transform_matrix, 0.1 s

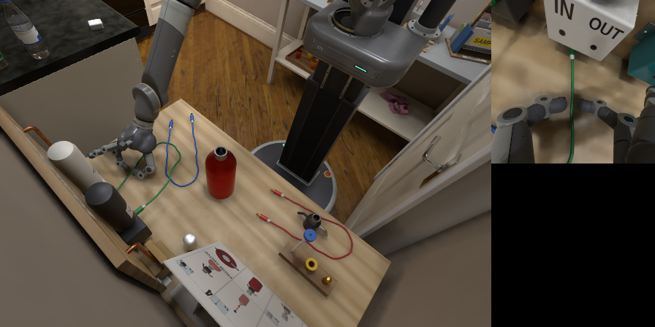R 685 -344 11, 58 4 -81, 28 -95 16, 15, tips 0 -22 158, 30 124 157, 0 16 160, -30 125 157. Camera 816 195 792, -46 -29 -84, -63 77 8
matrix: 0.762 0.279 0.585 0.685 0.317 -0.948 0.039 -0.344 0.565 0.155 -0.810 0.011; gripper: 0.015; thumb: 0.000 -0.022 0.158; index: 0.030 0.124 0.157; middle: 0.000 0.016 0.160; ring: -0.030 0.125 0.157

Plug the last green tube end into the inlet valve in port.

matrix: 0.762 0.277 0.586 0.685 0.316 -0.948 0.037 -0.345 0.565 0.157 -0.810 0.009; gripper: 0.006; thumb: 0.000 -0.018 0.158; middle: 0.000 0.011 0.160
